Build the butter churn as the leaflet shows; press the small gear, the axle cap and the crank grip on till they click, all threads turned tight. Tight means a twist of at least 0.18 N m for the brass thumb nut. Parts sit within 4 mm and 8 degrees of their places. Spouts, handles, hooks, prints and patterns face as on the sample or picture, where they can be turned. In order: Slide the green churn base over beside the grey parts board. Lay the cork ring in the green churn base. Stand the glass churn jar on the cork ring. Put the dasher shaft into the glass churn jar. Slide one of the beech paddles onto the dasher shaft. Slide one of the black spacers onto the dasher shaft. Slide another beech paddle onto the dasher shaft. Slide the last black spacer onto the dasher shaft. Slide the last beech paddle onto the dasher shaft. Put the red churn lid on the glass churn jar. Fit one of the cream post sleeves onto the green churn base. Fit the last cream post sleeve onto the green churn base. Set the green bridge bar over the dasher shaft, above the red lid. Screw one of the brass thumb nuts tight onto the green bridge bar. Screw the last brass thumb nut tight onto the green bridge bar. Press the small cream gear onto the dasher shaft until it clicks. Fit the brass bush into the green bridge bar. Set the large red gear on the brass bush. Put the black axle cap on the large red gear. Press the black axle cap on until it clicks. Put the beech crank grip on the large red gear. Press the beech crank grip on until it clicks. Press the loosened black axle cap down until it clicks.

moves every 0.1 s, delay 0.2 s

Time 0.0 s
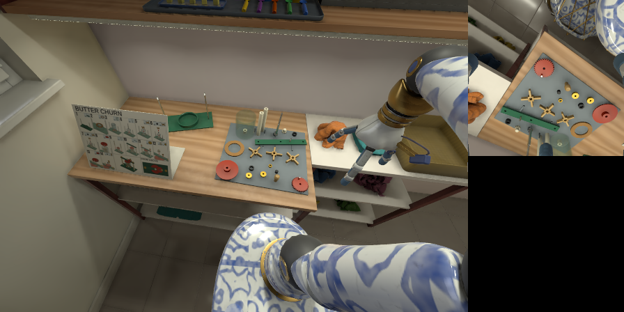C555 R590602320501600500400501508142t500418647i571541647m429541647e555531246

hold
B500501500
B500505500
B501510499
B502516499
B502520498
B502525498
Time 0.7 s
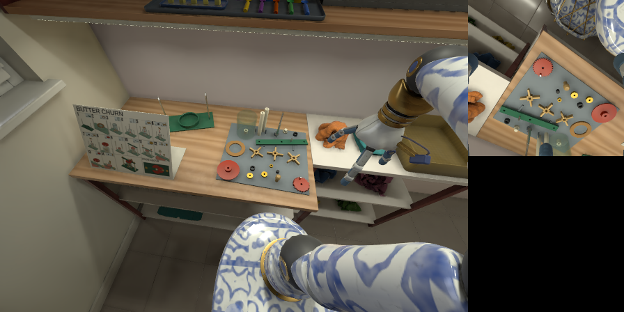C555 R590602320501600500400501508142t500418647i571541647m429541647e554531246

B503529498
B503534497
B504538497
B504541497
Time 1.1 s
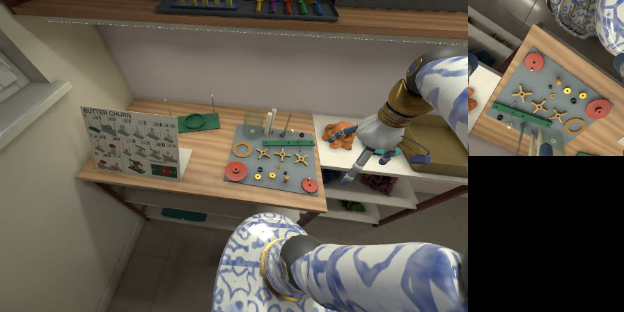C555 R590602320501600500400501508142t500418647i571541647m429541647e553531246

B504544497
B504547496
B505550496
B505553496
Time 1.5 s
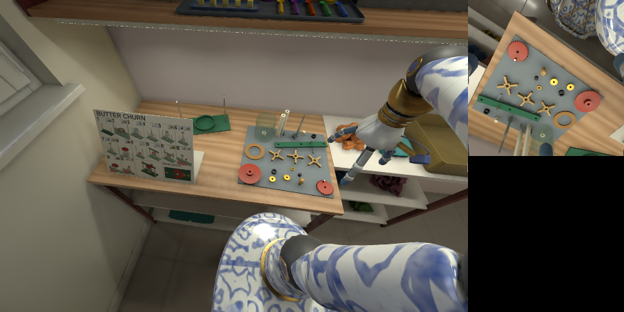C555 R590602320501600500400501508142t500418647i571541647m429541647e555531246

B505555496
B506555495
B506556495
B505557495
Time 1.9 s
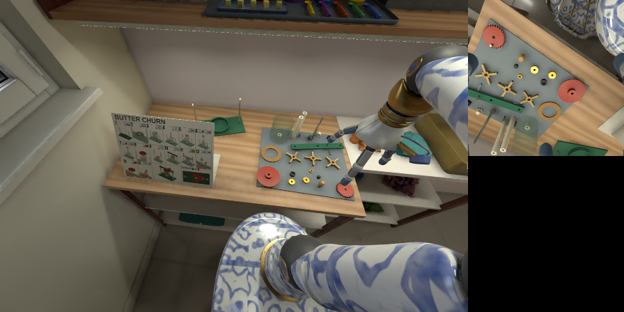C555 R590602320501600500400501508142t500418647i571541647m429541647e556531246

B505557496
B506557496
B506556496
B505555495
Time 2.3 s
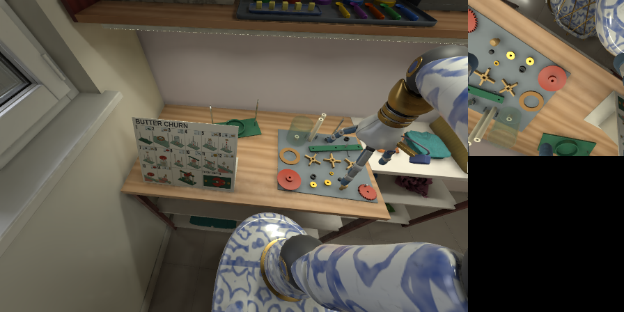C555 R590602320501600500400501508142t500418647i571541647m429541647e555531246

B505553496
B505551496
B504548496
B504545496
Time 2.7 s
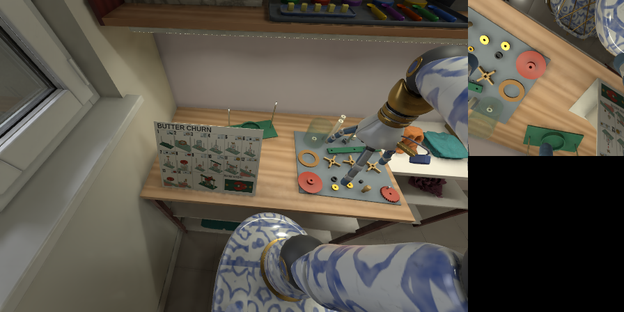C555 R591602320501600500400501508142t500418647i571541647m429541647e553531246

B504542497
B504538497
B503534497
B503530498
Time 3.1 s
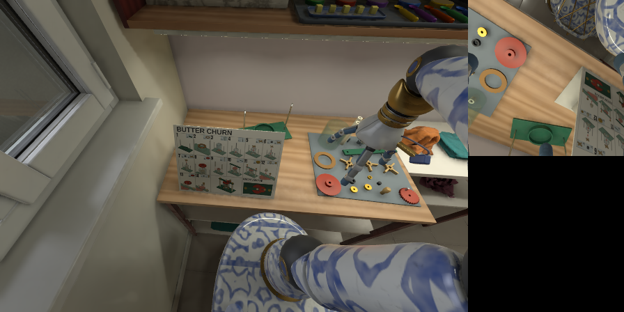C555 R591602319501600500400501508142t500418647i571541647m429541647e554531246

B503526498
B502522498
B501517499
B501511499
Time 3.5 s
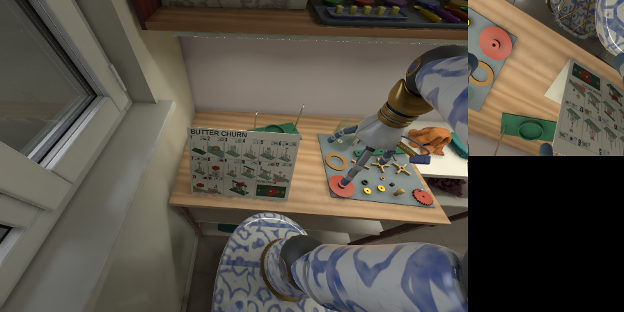C555 R590602319501600500400501508142t500418647i571541647m429541647e555531246

B501506499
hold
hold
hold
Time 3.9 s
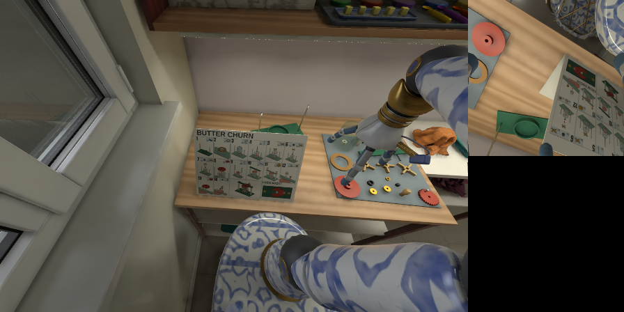C555 R590602319501600500400501508142t500418647i571541647m429541647e556531245

hold
hold
hold
R501499502499500499500
R501499505498500496500
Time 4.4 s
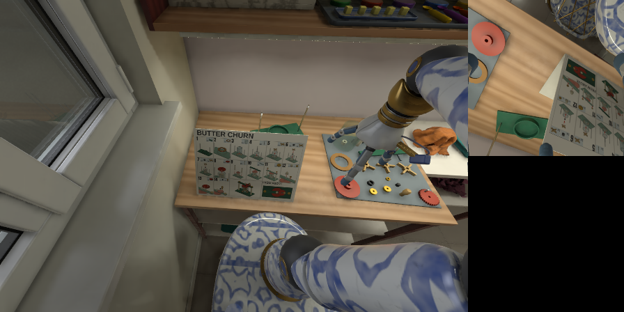C555 R590602320501600500400501508142t500418647i571541647m429541647e555531246

R502499509498501494500e492498512
R503499513497501492500e488497520
R503500518495501490500e489497526
R504504523494500489500e491498532
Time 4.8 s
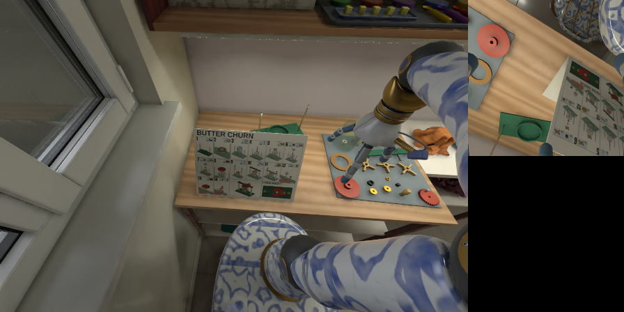C555 R592601323509600496401509508142t500418647i571541647m429541647e552530252

R504509527493500489500e494500537
R504514530493499490500e498503541
R504520532493499492500e504505543
R504527534494499494500e513508543
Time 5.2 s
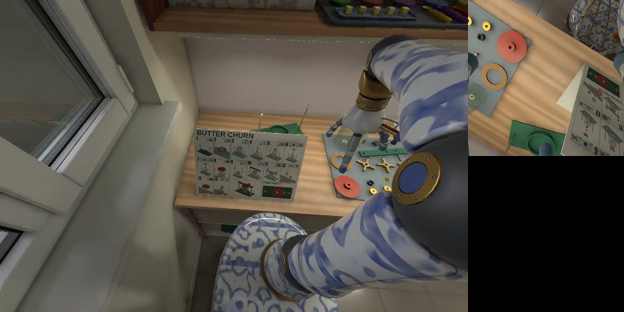C555 R594604333523596487403524507142t500418647i571541647m429541647e550530268

R505533535496498497500e521512541
R503535534498498501500e527515537
R501536532500499504500e534517531
R501534530503500506500e539518524
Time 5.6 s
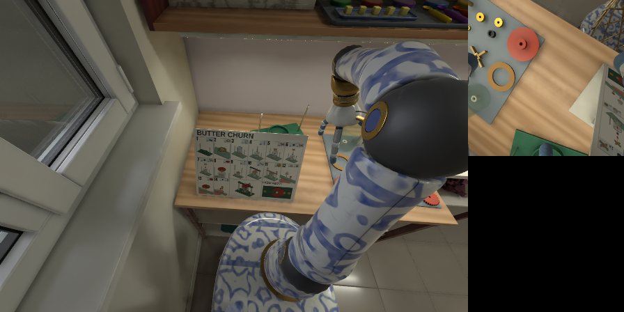C555 R596619350529593479405530502142t500418647i571541647m429541647e559536287

R501529528505501508500e541519517
R501523526507502509500e541519510
R501517524508503510500e539519503
R503510521509504510500e536518498
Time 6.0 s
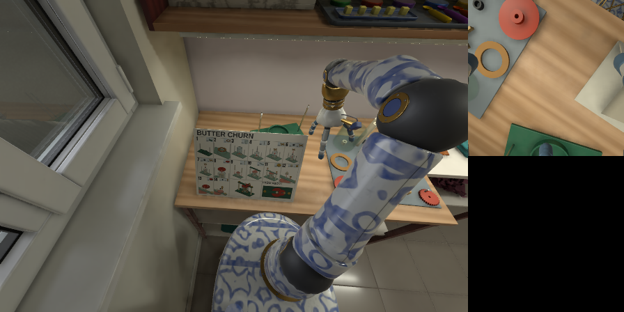C555 R596633362518597484402519505142t500418647i571541647m429541647e577545296

R504504517509504509500e531515494
R505500513508504507500e525512493
R505498510507504506500e519510493
R503498507505502504500e513507495
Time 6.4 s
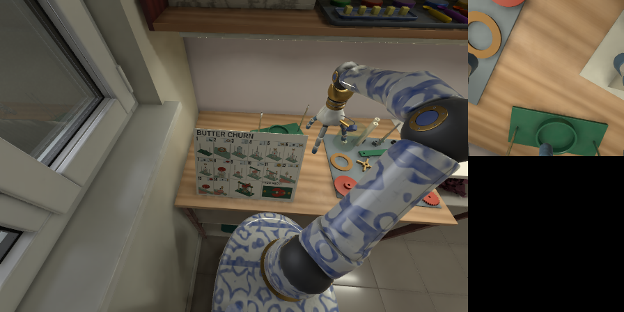C555 R597635370505600494401506512142t500418647i571541647m429541647e591552295

R502499503
hold
hold
hold
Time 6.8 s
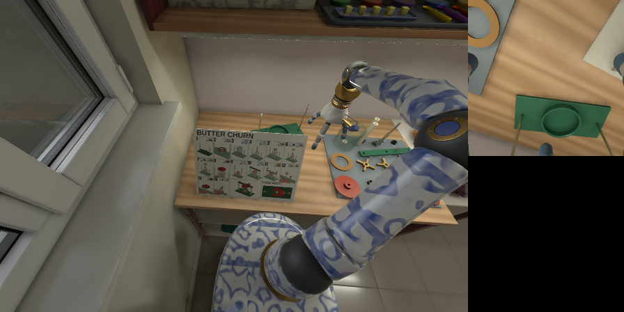C555 R598635373500600500401500515142t500418647i571541647m429541647e594554293

R495506508500501500500t500505500i496498500m504498500
R489513516
R483519524t500504500i496498500m504498500
R480523529t500507502i490494503m510494503
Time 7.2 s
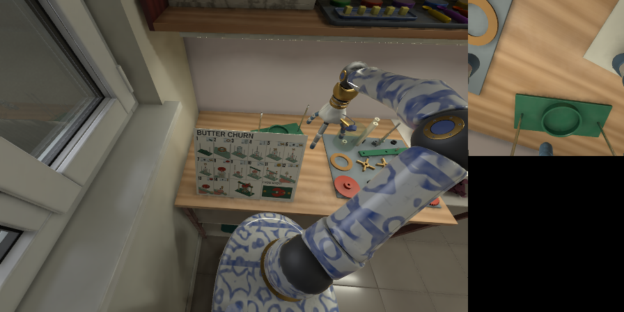C555 R595639377500600500401500516138t500423647i567539647m433539647e594556297

R478525532501500500500t500501500i499500500m501500500
R478526533t500505501i492496502m508496502
R478526532t500512502i483490502m517490502
R478526532501501500500t500497499i504502498m496502498
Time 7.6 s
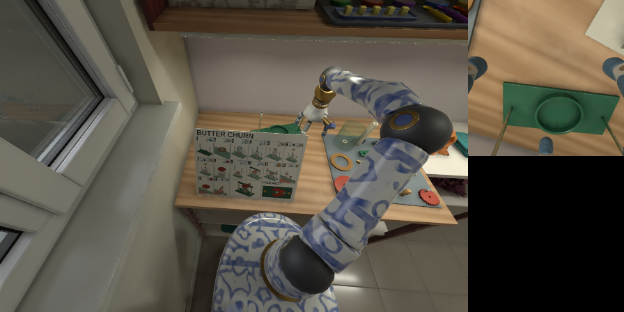C555 R585650392500600500401500516124t500428648i560535649m440535649e591565311

R478526533
R478526533
R478526533
R479525531
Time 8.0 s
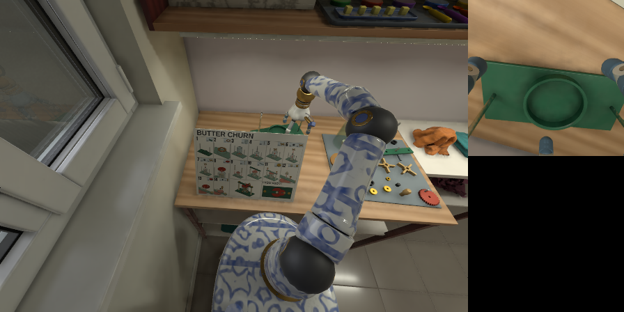C555 R577661404500600499401500517133t500424647i564537647m436537647e584579326

R482520525
R487514519
R494507510
hold
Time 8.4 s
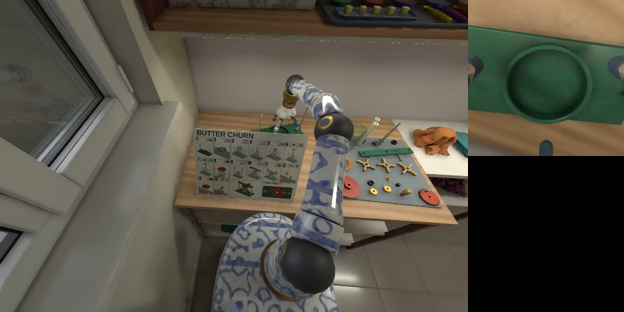C555 R568670416500600500401500517136t500424647i565538646m435538646e573592336

hold
R500499500
hold
hold
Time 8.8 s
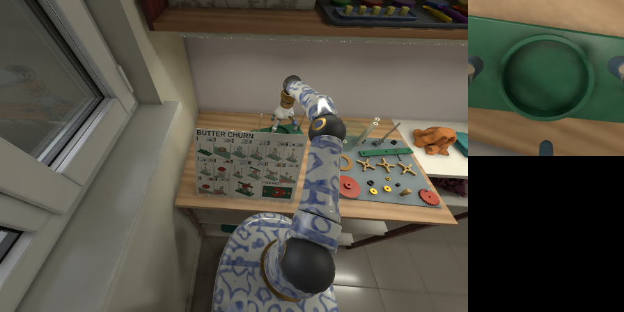C555 R568670416500600500401500517136t500423647i565538646m434538646e573593336

R501506499
R501513499
R501517499
R500517500
R500513500
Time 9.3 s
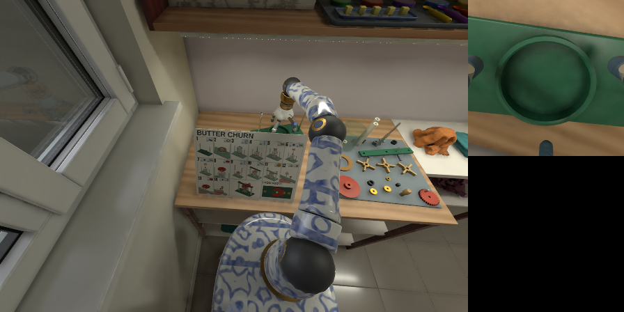C555 R569675416500600500401500517136t500423647i565538646m434538646e573595336

R500510500
hold
hold
R500500500t500504500i497498500m503498500
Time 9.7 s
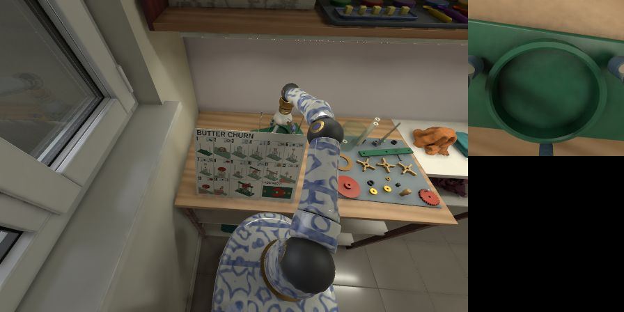C555 R569680416500600500401500517136t500423647i566538646m434538646e573597337

Rt500510500i492495500m508495500
Rt500513500i489493500m511494500
Ri489493500m510494500
Rt500506500i489494500m509494500
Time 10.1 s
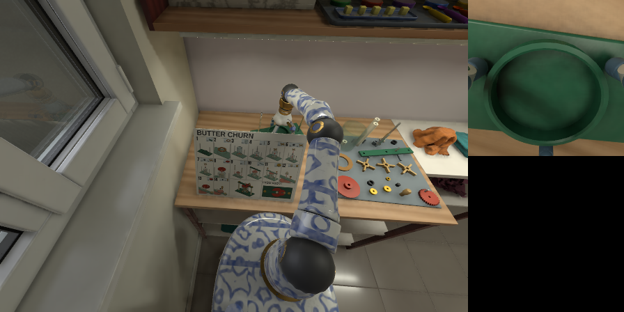C555 R569680416500600500401500517117t500433646i558534646m443533646e573597337

Rt500501502i489494502m509495502
Rt500518502i470483500m528484499
Rt500534499i453473492m545474491
R501500500t500539497i449471488m550472487
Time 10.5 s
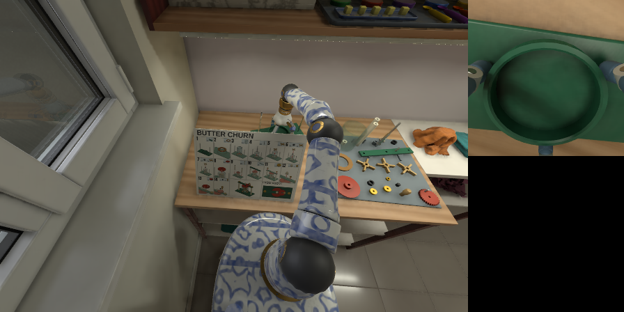C555 R569680416500600500401500517114t500433647i557532646m445531647e573597337

R501498500t500538497
R501495500t500537497e504499498
R501492500
R501491500
R500490500
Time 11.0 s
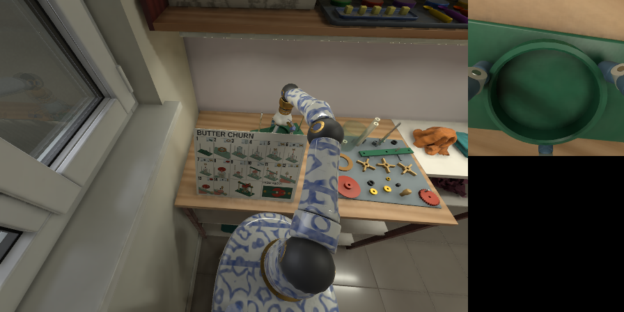C555 R569679416500600500401500517112t500435647i556531646m445531647e574597336

hold
hold
R505491499500496500500
R510491498500491500500
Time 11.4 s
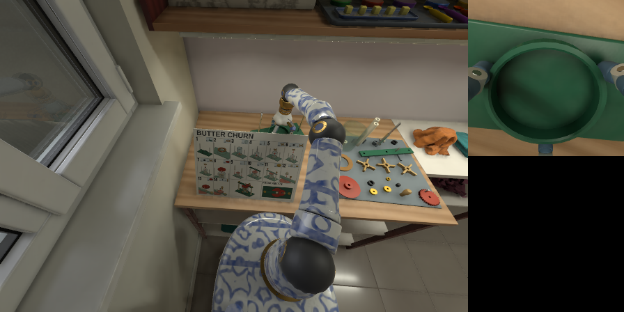C555 R569679415500600500401500517111t500435647i556531647m446531647e575597336

R517491497500487500500
R522491495500482500500
R528491494500477500500
R531485493501474500500
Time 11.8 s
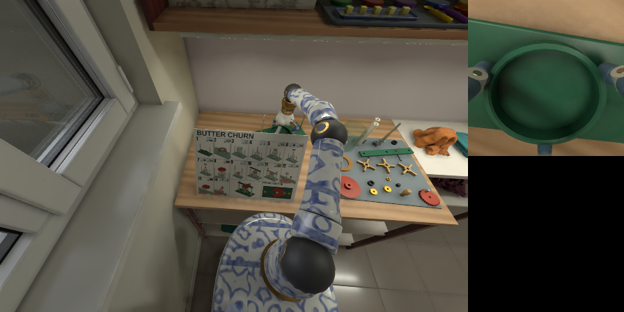C555 R573679415500600500400500502111t500435648i554533647m444530647e578597335

R533486493500472500500
R533486492500472500500
R530487491500472500500
R530488490501472500500
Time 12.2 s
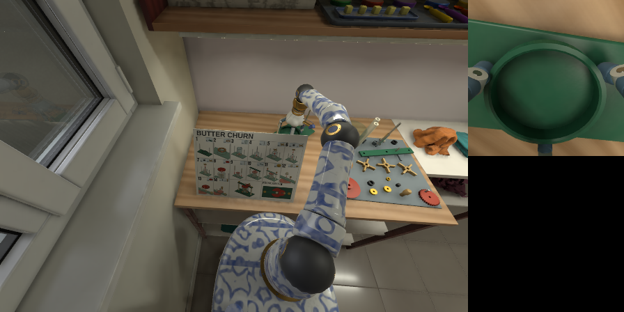C555 R587678412499600500407500464111t500435648i555532647m445530647e585598331

R528490486501473500500
R525490481500475499500
R517490475500479499500e524485479
R511490471500484500500
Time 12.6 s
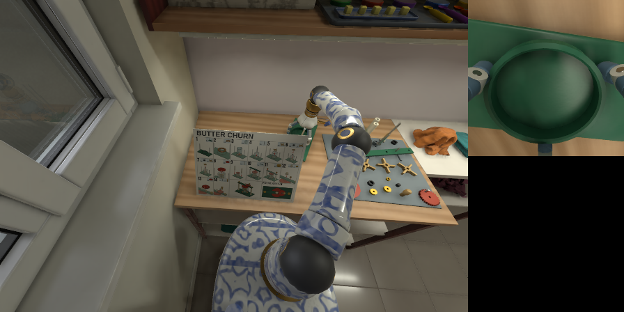C555 R601678406499600500434500425111t500435648i555532647m445530647e593596326

R505490468500489500500
R501489467500493500500
R497490467500496500500
R496490468500498500500
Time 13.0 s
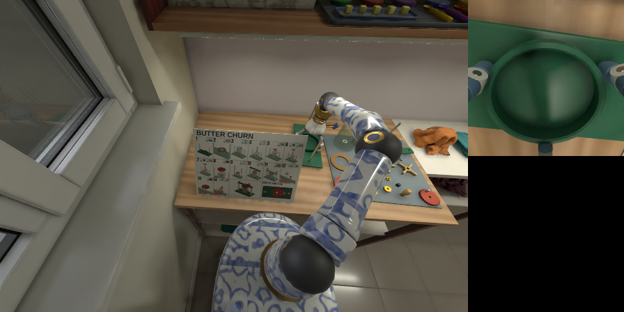C555 R604678394500600500448500414111t500435648i556531647m446531647e603588315

R495491468500499500500
R495490468e511485478
R495490468e509485478
R496490468e505483479
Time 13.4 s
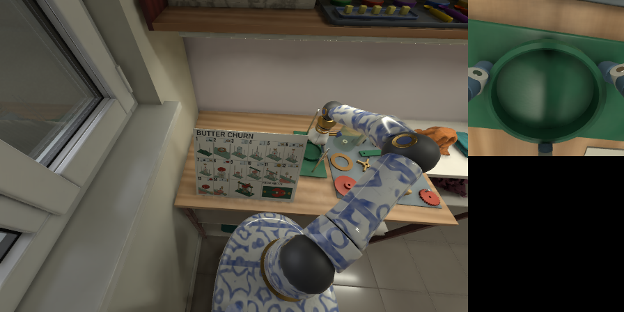C555 R602678381500600501451501413111t500435648i555532647m446531647e608580304

R495491467e503483480
R496491468e502483480
R496491468e500483480
R496491468500501500500e499483480
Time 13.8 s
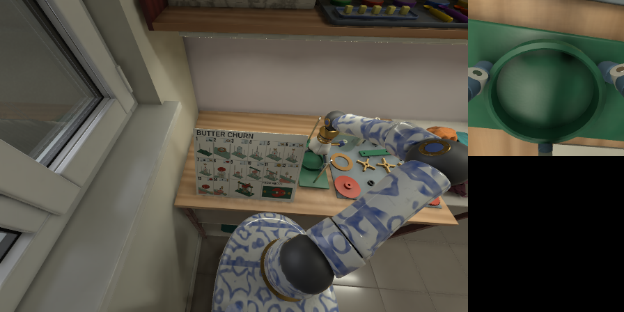C555 R600677367500600501451501413111t500435648i555532647m445531647e610573295

R496491468e498484481
R497490470500501500500e498486481
R497491473e496487484
R497491478500501501500e495489488
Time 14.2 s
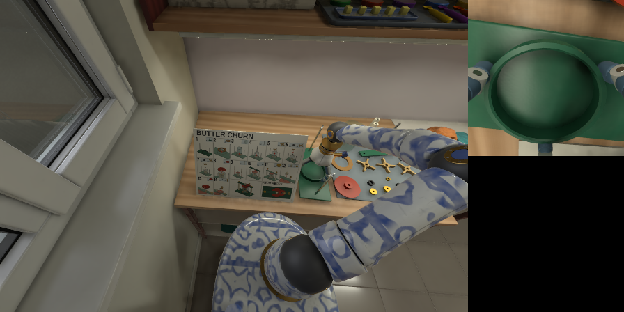C555 R598677352500600501450501413111t500435648i555532647m446531647e611567286

R498491484e496493492
R499491490e497496495
R500496495
R499509498t500528500i460478494m539478493
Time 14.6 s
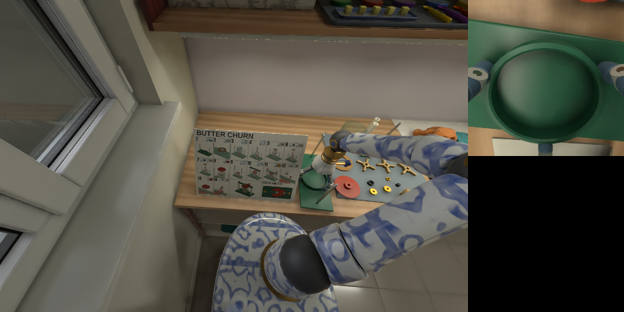C555 R598677345499600501450500414111t500435648i555532647m446531647e610563281

R499507499t500510501i486492501m514492501
Rt500499500i500500501m499500500
Rt500499500i501501500m499501500
Rt500499500i501501500m499501500
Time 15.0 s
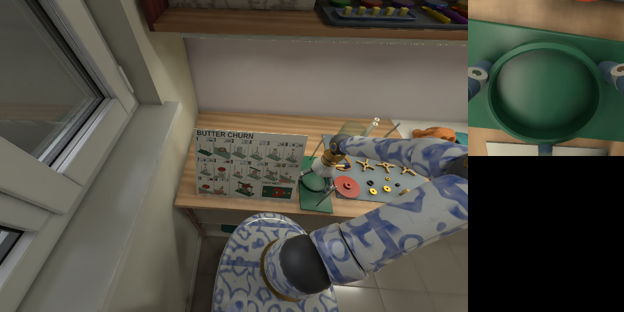C555 R598679345499600501449500414113t500434648i556532647m445531647e611564283

R499502499500500500500t500499500i501501500m498501500
Rt500494500i504503501m495503501
Rt500489499i510506500m489507500
R500502498t500492499i510507500m488508499
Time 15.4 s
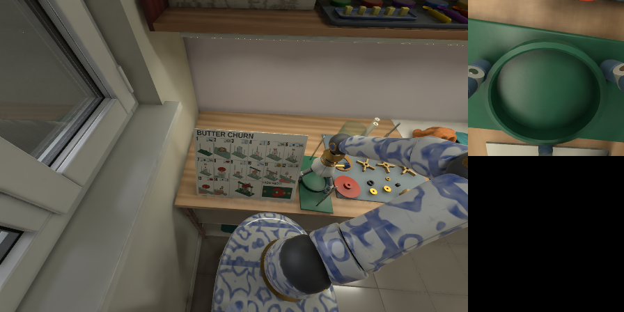C555 R598679345500600501450501414119t500431647i559533646m443532647e610564283

Rt500497499i508505499m495503499
R500501499i504503499m501500499
Rt500501500
Ri501501499
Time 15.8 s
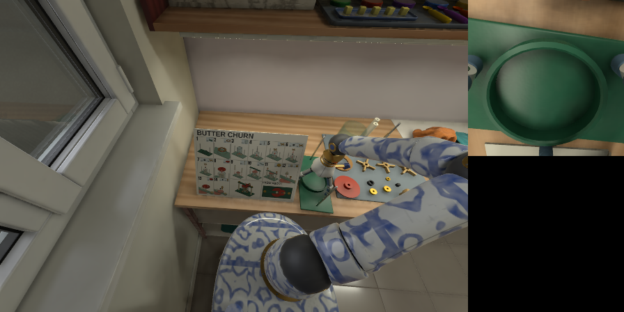C555 R598680345500600501450501414141t500423646i570540646m433539647e610564283

hold
Ri498499500m501499500
Rt500505502i494496503m506496502
Rt500510502i488493504m511493503
R500499500t500511502i487492504m512493503
R500491500t500507501i490494503m507496501
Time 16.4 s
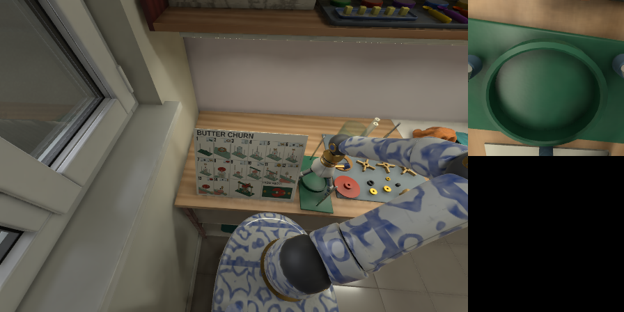C555 R598680344500600501450501414133t500425647i568539647m439535648e610564283

R500481501m503499501
R500469500i500500499m500500499
R500461500t500498500i502501499m496502500
R500465500t500492499i508505497m490506498
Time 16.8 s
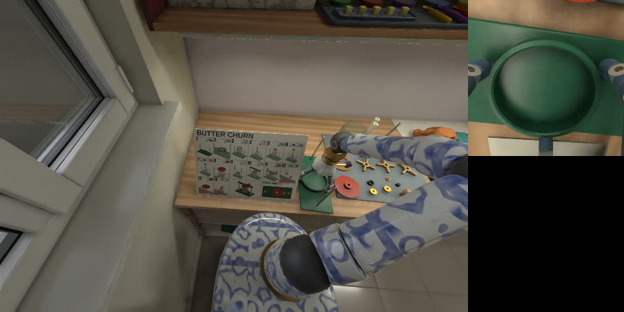C555 R598671344500600501449501414117t500432648i558533650m444532649e608560279

R500473501
R500485501t500495499i505503498
hold
hold
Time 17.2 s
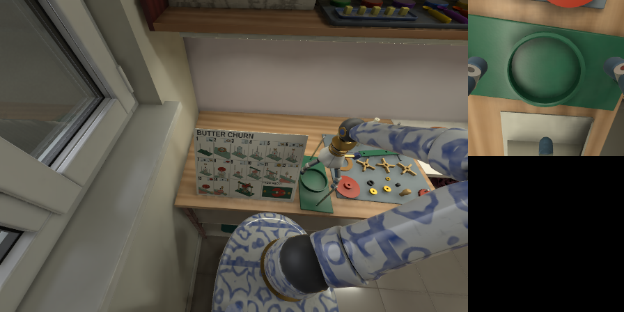C555 R598660345500600501449501414133t500425647i565537647m436537647e604554275

R500499500
hold
hold
hold
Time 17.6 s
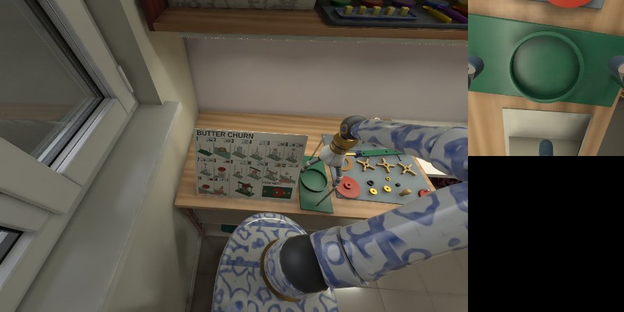C555 R598659345499600501449501414136t500424647i566538647m435538647e604554274

B500499500
B500495500
B500489500
B500483500
B500478500
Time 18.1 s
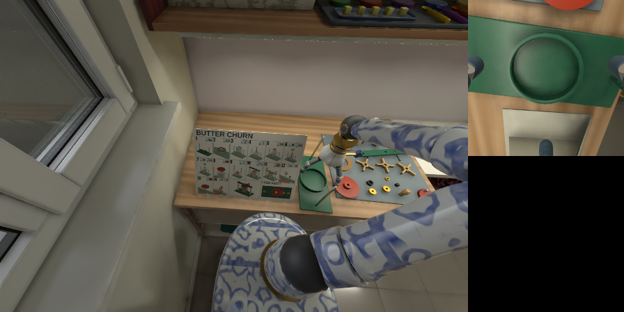C555 R598659345499600501449501414136t500424647i566538647m435538647e604554274

B500474500
B500469500
B500464500
B500460500
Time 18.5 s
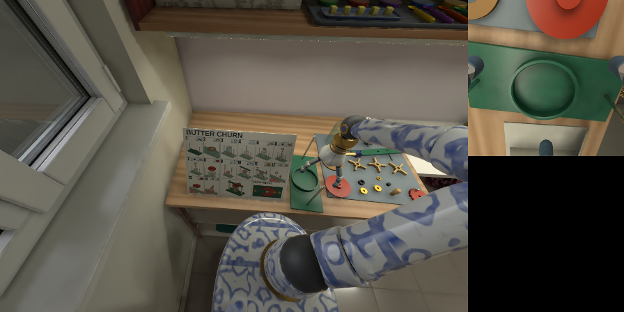C555 R598659345499600501449501414136t500424647i566538647m435538647e604554274

B500456500
B500453501
B500450501
B500448500
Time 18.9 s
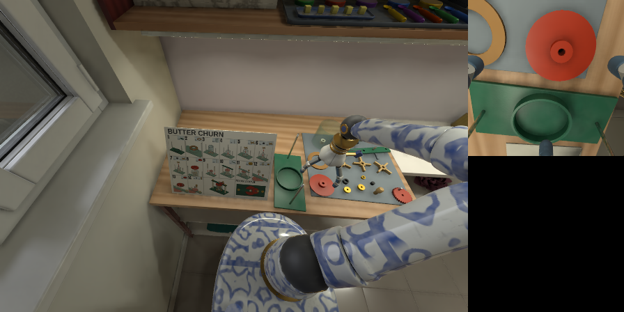C555 R598659345499600501449501414136t500424647i566538647m435538647e604554274

B500446500
B500445500
B500445500
B500445500
